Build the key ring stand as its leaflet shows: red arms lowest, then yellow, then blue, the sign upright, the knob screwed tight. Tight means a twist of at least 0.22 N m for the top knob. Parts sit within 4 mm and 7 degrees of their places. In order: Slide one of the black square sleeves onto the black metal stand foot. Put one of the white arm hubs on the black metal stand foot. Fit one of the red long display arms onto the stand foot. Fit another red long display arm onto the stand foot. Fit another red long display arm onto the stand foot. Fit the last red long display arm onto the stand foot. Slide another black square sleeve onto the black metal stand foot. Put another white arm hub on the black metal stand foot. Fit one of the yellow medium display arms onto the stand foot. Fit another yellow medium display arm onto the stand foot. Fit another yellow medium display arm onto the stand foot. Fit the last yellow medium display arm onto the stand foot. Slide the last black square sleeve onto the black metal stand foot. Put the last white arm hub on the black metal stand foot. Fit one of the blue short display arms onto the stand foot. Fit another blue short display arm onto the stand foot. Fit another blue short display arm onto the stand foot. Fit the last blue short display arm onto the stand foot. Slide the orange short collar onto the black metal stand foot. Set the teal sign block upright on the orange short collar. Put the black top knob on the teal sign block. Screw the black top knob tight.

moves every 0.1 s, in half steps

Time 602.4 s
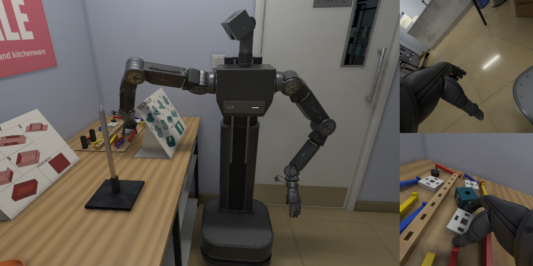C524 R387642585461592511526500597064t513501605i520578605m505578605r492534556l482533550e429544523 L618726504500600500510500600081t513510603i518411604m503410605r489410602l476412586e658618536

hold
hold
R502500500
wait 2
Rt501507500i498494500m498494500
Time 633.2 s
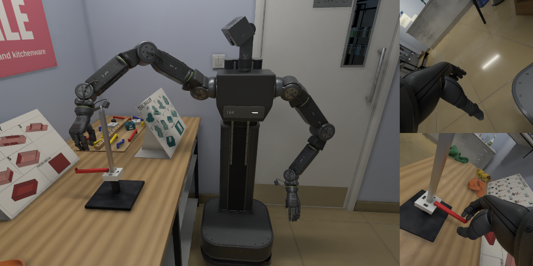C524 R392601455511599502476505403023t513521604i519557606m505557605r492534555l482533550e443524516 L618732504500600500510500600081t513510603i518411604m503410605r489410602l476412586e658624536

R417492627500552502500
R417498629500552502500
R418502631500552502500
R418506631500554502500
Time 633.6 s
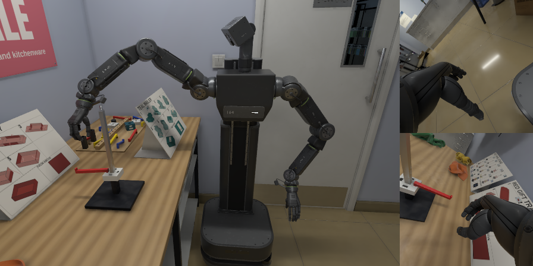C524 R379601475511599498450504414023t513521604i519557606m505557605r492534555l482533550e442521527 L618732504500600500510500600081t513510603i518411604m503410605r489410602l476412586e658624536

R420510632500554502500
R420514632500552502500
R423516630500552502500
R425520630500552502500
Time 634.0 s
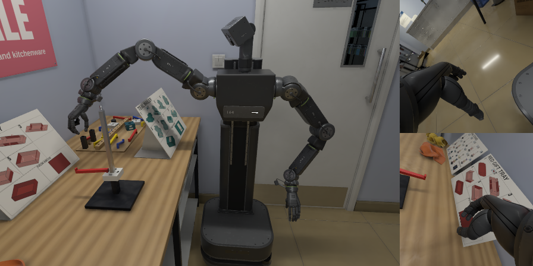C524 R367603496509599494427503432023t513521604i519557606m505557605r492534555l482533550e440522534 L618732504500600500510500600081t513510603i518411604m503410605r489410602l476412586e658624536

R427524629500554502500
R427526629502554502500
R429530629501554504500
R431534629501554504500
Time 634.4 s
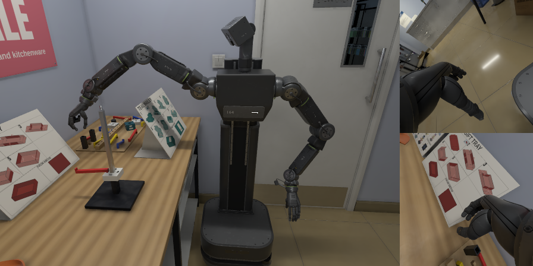C524 R355607516507599491410502456023t513521604i519557606m505557605r492534555l482533550e437526539 L618732504500600500510500600081t513510603i518411604m503410605r489410602l476412586e658624536

R433540630499552504500
R437546631500552502500
R441552627502550502500
R445556620502548502500
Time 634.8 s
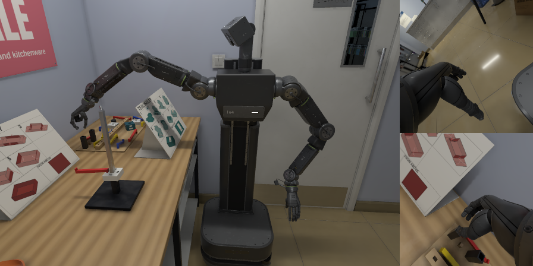C524 R345615537503599489402501482023t513521604i519557606m505557605r492534555l482533550e432535542 L618732504500600500510500600081t513510603i518411604m503410605r489410602l476412586e658624536

R453554607501540504500
R462550593501534504500
R472542572502526502500
R479532555502520502500
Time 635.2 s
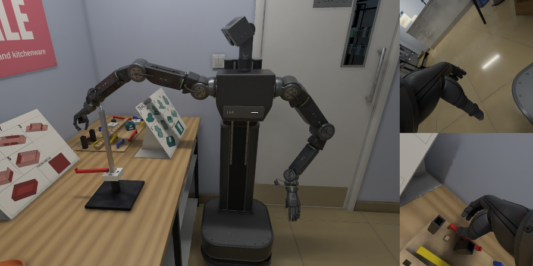C524 R339623551501599489400501500023t513521604i519557606m505557605r492534555l482533550e428545545 L618732504500600500510500600081t513510603i518411604m503410605r489410602l476412586e658624536

R487520534
R495510517
hold
R502500502
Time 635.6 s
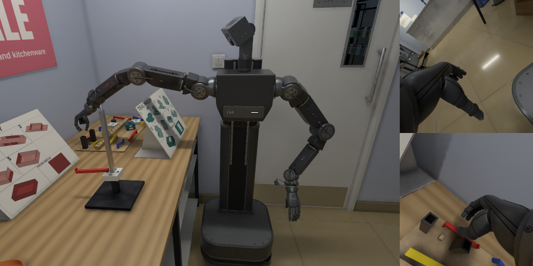C524 R338625554499599489400500504023t513521604i519557606m505557605r492534555l482533550e427549546 L618732504500600500510500600081t513510603i518411604m503410605r489410602l476412586e658624536

hold
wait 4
R502518500
R500538498
R500560498
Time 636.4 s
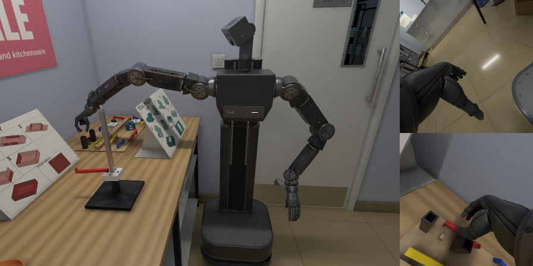C524 R338627554499599489400500504023t513521604i519557606m505557605r492534555l482533550e426551546 L618732504500600500510500600081t513510603i518411604m503410605r489410602l476412586e658624536

R500570500
R500564500
R502552500
R502532500
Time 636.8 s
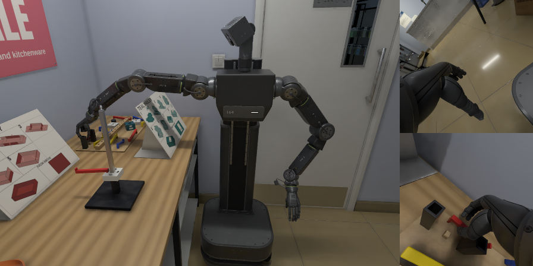C524 R338638554500599489400500504023t513521604i519557606m505557605r492534555l482533550e425559547 L618732504500600500510500600081t513510603i518411604m503410605r489410602l476412586e658624536

hold
hold
hold
hold
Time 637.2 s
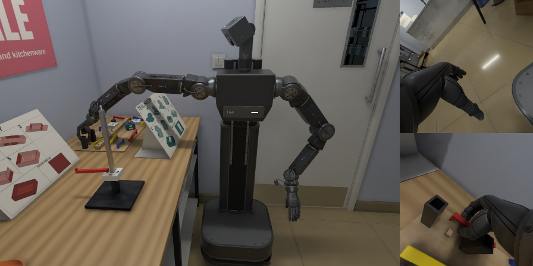C524 R338640554499599489400500504023t513521604i519557606m505557605r492534555l482533550e425561548 L618732504500600500510500600081t513510603i518411604m503410605r489410602l476412586e658624536

Rt500505500i498494499m498494500
Rt500508500i498493500m498492500
Ri499493500m499492500
Ri500495500m500495500
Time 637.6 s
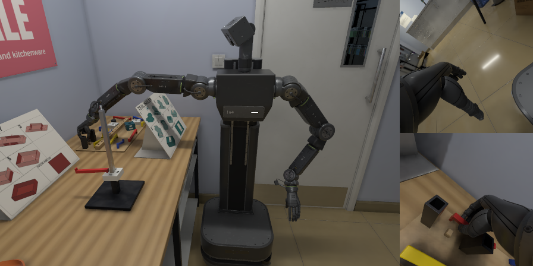C524 R338640554499599489400500504010t513527604i518550606m503550605r492534555l482533550e425561548 L618732504500600500510500600081t513510603i518411604m503410605r489410602l476412586e658624536

Rt500503500m500497500
Rt500505500i500496499m500495500
Rt501507499i499494499m500494499
Rt501510498i499493498m501493498
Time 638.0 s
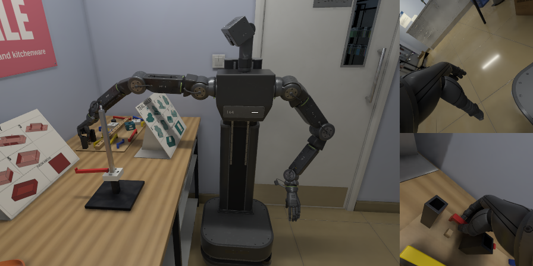C524 R338640554499599489400500504008t513527605i518548606m503548606r492534555l482533550e425561548 L618732504500600500510500600081t513510603i518411604m503410605r489410602l476412586e658624536

Rt501512497i499493498m501493497
Rt501514496m501494496
Rt501516495i499493497
hold
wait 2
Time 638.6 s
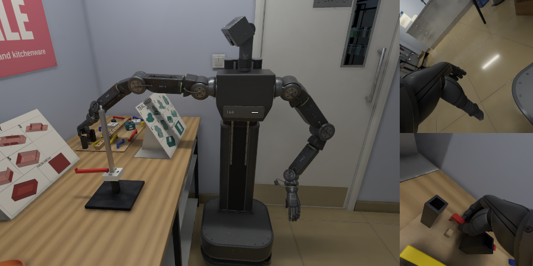C524 R338640554499599489400500504007t513528605i517548605m504548605r492534555l482533550e425561548 L618732504500600500510500600081t513510603i518411604m503410605r489410602l476412586e658624536

R502478498
R500454500
R494428499505502507500
R488414500510504512500
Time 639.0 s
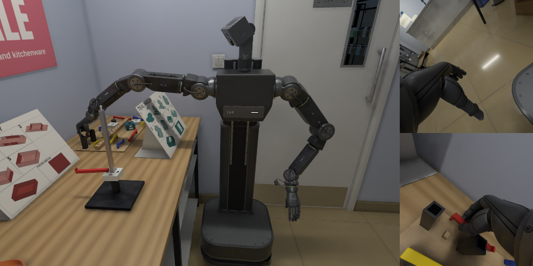C524 R337635554499599490400499504007t513528605i516548606m504548605r492534555l482533550e426557547 L618732504500600500510500600081t513510603i518411604m503410605r489410602l476412586e658624536

R482408497512504514500
R483410495512504512500
R496420491510504510500
R512432488507502507500
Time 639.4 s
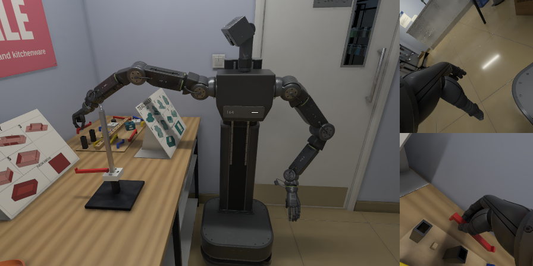C524 R334621554491600496401492507007t513528605i516548606m504548605r492534555l482533550e427547543 L618732504500600500510500600081t513510603i518411604m503410605r489410602l476412586e658624536

R542446483
R570456483
R603468483498500498500
R627482483497498495500
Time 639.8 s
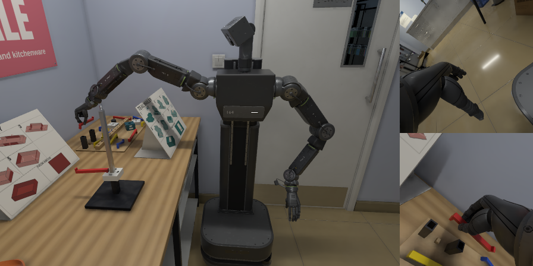C524 R343614551489599498401489507007t513528605i516548606m504548605r492534555l482533550e433533543 L618732504500600500510500600081t513510603i518411604m503410605r489410602l476412586e658624536

R638500489494498491500
R639516496492496488500
R624530503490496486500
R604538509490496486500
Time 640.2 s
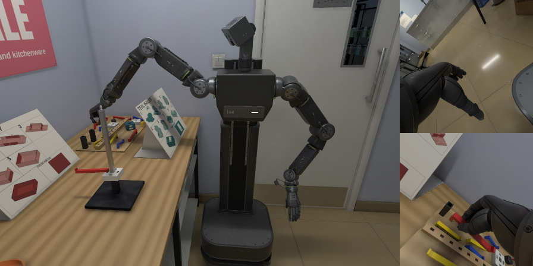C524 R364615549493600494400493506007t513528605i516549606m504548605r492534555l482533550e443521557 L618732504500600500510500600081t513510603i518411604m503410605r489410602l476412586e658624536

R579540513492496488500
R556536515494498491500
R535524511495498493500
hold
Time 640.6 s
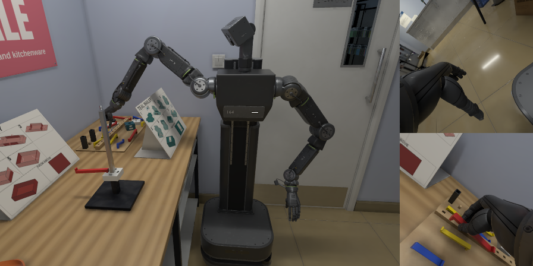C524 R374621551498599490400499505007t513528605i516549606m504548605r492534555l482533550e446521567 L618732504500600500510500600081t513510603i518411604m503410605r489410602l476412586e658624536

hold
R504502499500500498500
hold
hold
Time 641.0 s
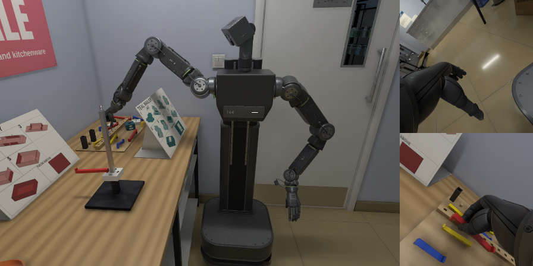C524 R375621551499599489400500504007t513528605i516549606m504548605r492534555l482533550e446521567 L618732504500600500510500600081t513510603i518411604m503410605r489410602l476412586e658624536

hold
B506500500
B516500501
B527500501
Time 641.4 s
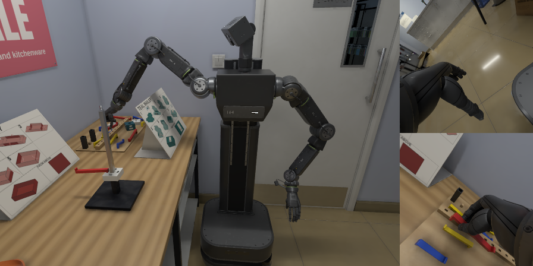C524 R375621549500599489400500504007t513528605i516549606m504548605r492534555l482533550e445521564 L618732501500600500510500600081t513510603i518411604m503410605r489410602l476412586e658624533

B537500500
B547500500
B554500501
B559501501
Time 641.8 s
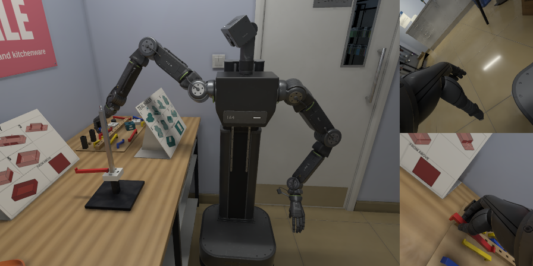C524 R373621528500599489400500504007t513528605i516549606m504548605r492534555l482533550e443521544 L616732481500600500510500600081t513510603i518411604m503410605r489410602l476412586e656624514

B563501501
B565500501
B565500501
B562501501
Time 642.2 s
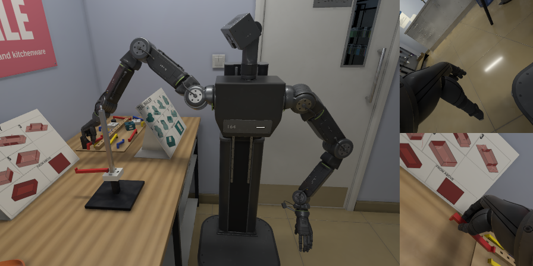C524 R370621499500599489400500504007t513528605i516549606m504548605r492534555l482533550e441521516 L614732453500600500509500600081t513510603i518411604m503410605r489410602l476412586e653624486

B558501501
B551500501
B543500501
B534500500
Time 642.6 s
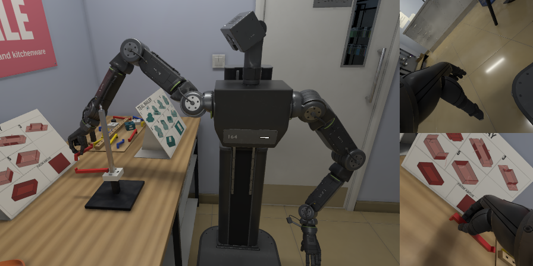C524 R368621475500599490400500504007t513528605i516549606m504548605r492534555l482533550e439521493 L612732430500600501509499600081t513510603i518411604m503410605r489410602l476412586e651624463

R501498506 B524500500
B513500500
hold
hold
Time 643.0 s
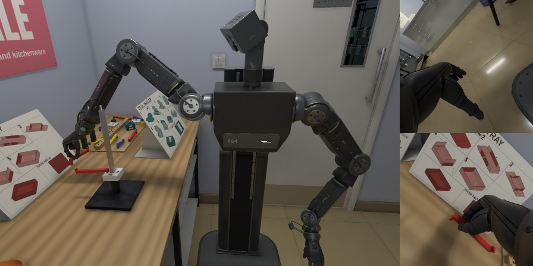C524 R368621469500599489400500504007t513528605i516549606m504548605r492534555l482533550e438521486 L611732424500600500509500600081t513510603i518411604m503410605r489410602l476412586e651624457

hold
hold
hold
hold
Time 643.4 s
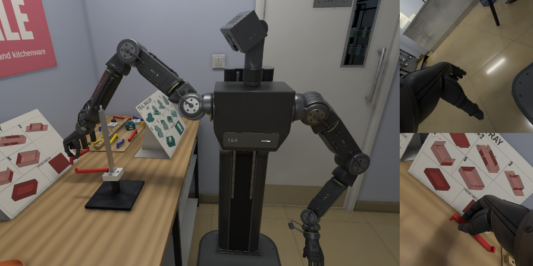C524 R368621469500599489400500504007t513528605i516549606m504548605r492534555l482533550e438521486 L611732424500600500509500600081t513510603i518411604m503410605r489410602l476412586e651624457

hold
hold
R509488494501506504500
R515476485502512509500
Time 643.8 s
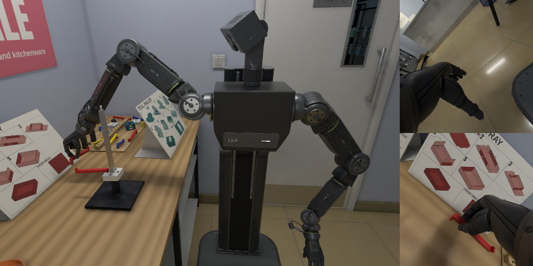C524 R368621469499599489400500504007t513528605i516549606m504548605r492534555l482533550e438521486 L611732424500600500509500600081t513510603i518411604m503410605r489410602l476412586e651624457

R514456470502524513500
R507436456501532515500
R496420438501540516500
R487410422501546515500
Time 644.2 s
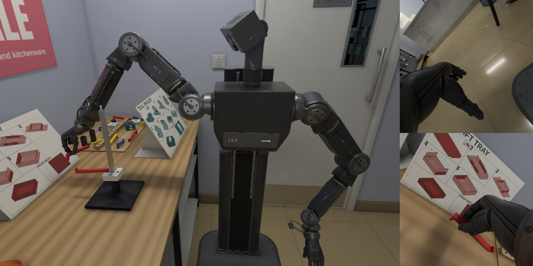C524 R368612464490599491402492520007t513528605i516549606m504548605r492534555l482533550e442515480 L611732424500600500509500600081t513510603i518411604m503410605r489410602l476412586e651624457

R486410406500548512500e527448363
R486412393496550509500e522466398
R498420385495550507500e509488453
R511426384493550503500e493506493
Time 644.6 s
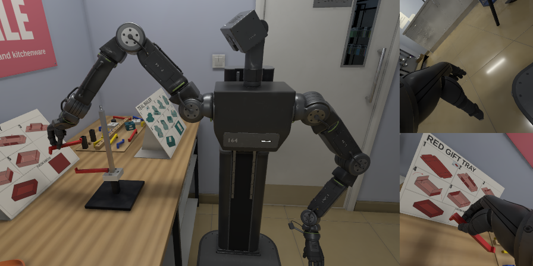C524 R365598448481598495412485546007t513528605i516549606m504548605r492534555l482533550e445508463 L611732424500600500509500600081t513510603i518411604m503410605r489410602l476412586e651624457

R527434385492550498500e478520508
R539442385491550496500e469530502
R555452386489550494500e472526476
R568462391489550494500
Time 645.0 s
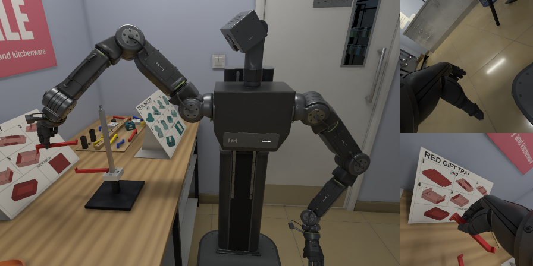C524 R370588429480598496428489569007t513528605i516549606m504548605r492534555l482533550e441512463 L611732424500600500509500600081t513510603i518411604m503410605r489410602l476412586e651624457

R583472398489550494500
R595484409491550492500e514494419
R607496421490550490500e529486416
R617508435490550488500e533484423
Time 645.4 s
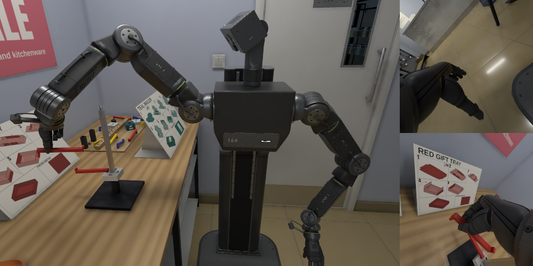C524 R383585414483598495450495586007t513528605i516549606m504548605r492534555l482533550e442511451 L611732424500600500509500600081t513510603i518411604m503410605r489410602l476412586e651624457

R625522453491550486500e536484440
R629534476491548484500e530486463
R630544503491546484500e518488489
R629550529493544482500
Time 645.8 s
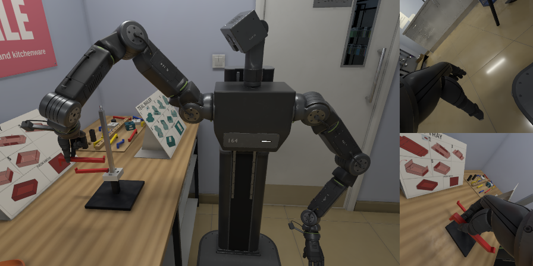C524 R404590407489599494474503597007t513528605i516549606m504548605r492534555l482533550e447509443 L611732424500600500509500600081t513510603i518411604m503410605r489410602l476412586e651624457

R619556556495540483500
R607560576495536483500
R592562593497532483500
R578562603497528483500
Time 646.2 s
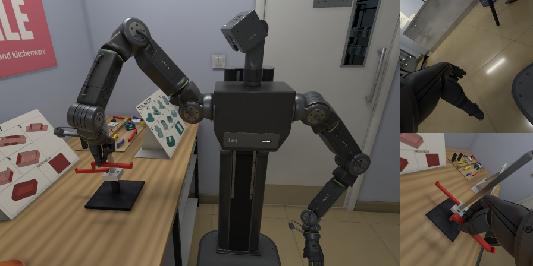C524 R422599416496600493494507600007t513528605i516549606m504548605r492534555l482533550e448507449 L611732424500600500509500600081t513510603i518411604m503410605r489410602l476412586e651624457

R561556604499522485500
R548548597498518487500
R535540582500514490500
R526530566500510492500e501498527
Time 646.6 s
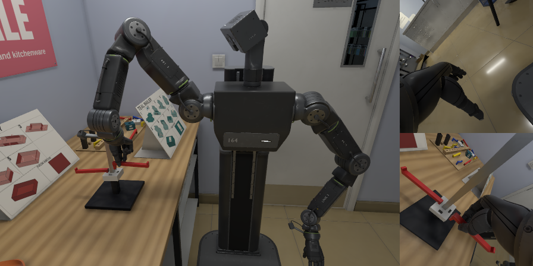C524 R431607431502600491506508599007t513528605i516549606m504548605r492534555l482533550e447506457 L611732424500600500509500600081t513510603i518411604m503410605r489410602l476412586e651624457

R516520544
hold
hold
hold
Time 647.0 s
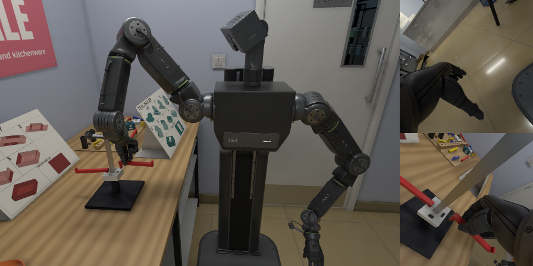C524 R433610437504600491508508599007t513528605i516549606m504548605r492534555l482533550e447506459 L611732424500600500509500600081t513510603i518411604m503410605r489410602l476412586e651624457

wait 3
R500500502
R497500504
hold
hold
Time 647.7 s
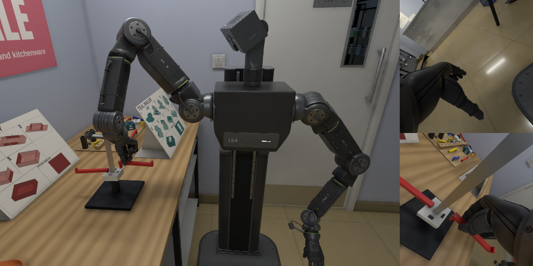C524 R433610437504600491508508599007t513528605i516549606m504548605r492534555l482533550e447506459 L611732424500600500509500600081t513510603i518411604m503410605r489410602l476412586e651624457

hold
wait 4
R493504503498498498500
R485510503496494497500
R479516504496490497500
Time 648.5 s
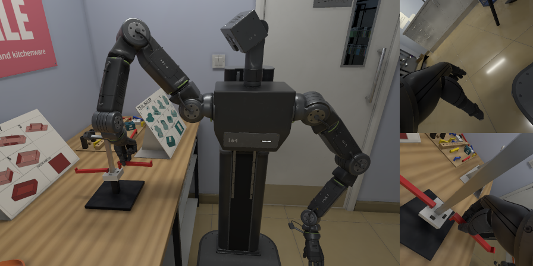C524 R431611437505599490507509599007t513528605i516549606m504548605r492534555l482533550e447507459 L611732424500600500509500600081t513510603i518411604m503410605r489410602l476412586e651624457

R478522506496488497500
R485526505
R491526502498496498500
R498520502
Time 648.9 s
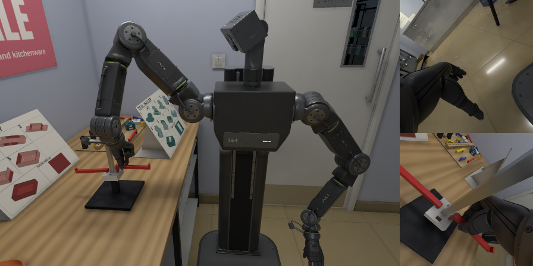C524 R429615438507599490502510599007t513528605i516549606m504548605r492534555l482533550e444509459 L611732424500600500509500600081t513510603i518411604m503410605r489410602l476412586e651624457

hold
R500504502
hold
hold
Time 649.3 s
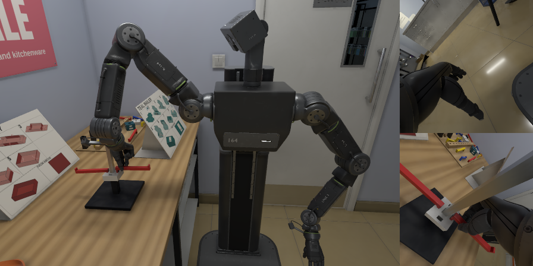C524 R429616438507599490503510599007t513528605i516549606m504548605r492534555l482533550e443510458 L611732424500600500509500600081t513510603i518411604m503410605r489410602l476412586e651624457

hold
R502508500
R502518500
hold
hold
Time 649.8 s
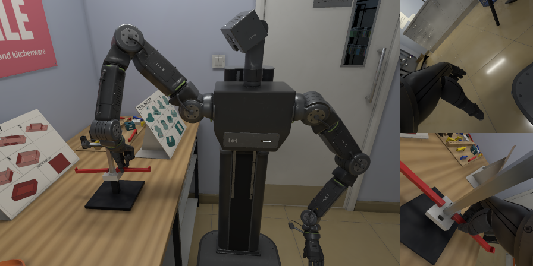C524 R429618438508599490503510599007t513528605i516549606m504548605r492534555l482533550e442511457 L611732424500600500509500600081t513510603i518411604m503410605r489410602l476412586e651624457

hold
R502502502
hold
hold
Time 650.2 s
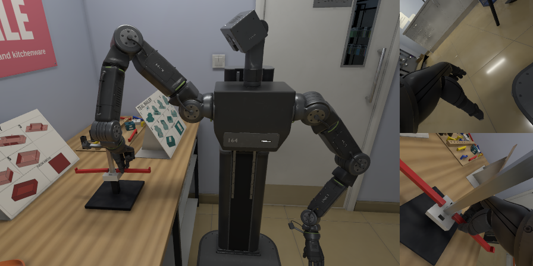C524 R429618438507599490503510599007t513528605i516549606m504548605r492534555l482533550e441511457 L611732424500600500509500600081t513510603i518411604m503410605r489410602l476412586e651624457

Rt499501499i501499500m499500500
Rt500501500i501500500m499500500
Rt500499500i500501500m500501500
R500498500
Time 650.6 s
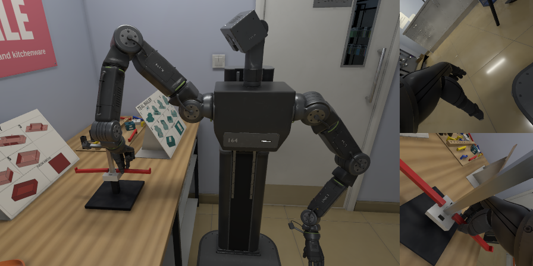C524 R429619438507599490503510599010t513526606i517550606m503549606r492534555l482533550e441511457 L611732424500600500509500600081t513510603i518411604m503410605r489410602l476412586e651624457

Rt500499500i499502500m501502500
R500496500t500498500i499502500m500502500
R500480502t500495500i499505500m500506500
R499464504t500494499i501506500m501507500
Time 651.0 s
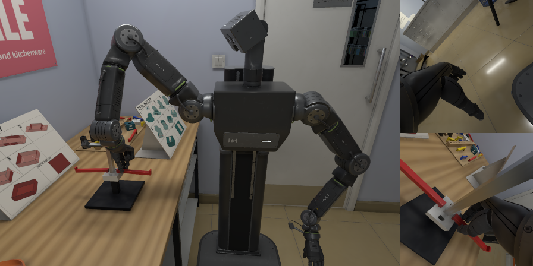C524 R429617438507599489503510599017t513523605i516553606m504553605r492534555l482533550e442511458 L611732424500600500509500600081t513510603i518411604m503410605r489410602l476412586e651624457

R499458506498500502500t500496499i503505500
R500460502496500501500t500499499
R502464488491502502500i502501500
R504466468489502504500e507494528
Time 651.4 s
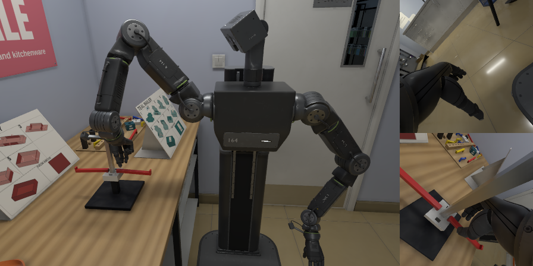C524 R429611437506599487503513599023t513521604i519557606m505557605r492534555l482533550e446508462 L611732424500600500509500600081t513510603i518411604m503410605r489410602l476412586e651624457

R504462440486504508500i501500500e498504522
R502454415486504509500e497502504
R493448403486506511500e505496476
R478448402487506512500e510492459
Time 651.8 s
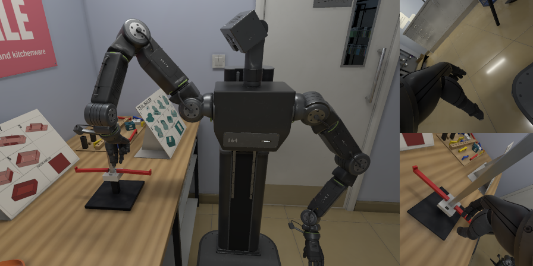C524 R428603424500598480504520598023t513521604i520557606m505557605r492534555l482533550e446507463 L611732424500600500509500600081t513510603i518411604m503410605r489410602l476412586e651624457

R462452415491506513500
R448458433493506513500
R433466456496504511500
R418472480498504512500
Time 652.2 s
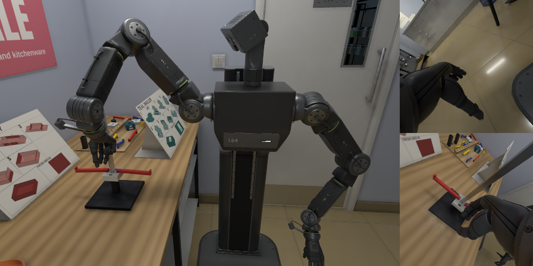C524 R419597414494597477506524597023t513521604i520557606m505557605r492534555l482533550e446507456 L611732424500600500509500600081t513510603i518411604m503410605r489410602l476412586e651624457

R405480508500504512500
R393486534501504515500e493506496
R386494559504504513500e491508506
R387500578506502513500
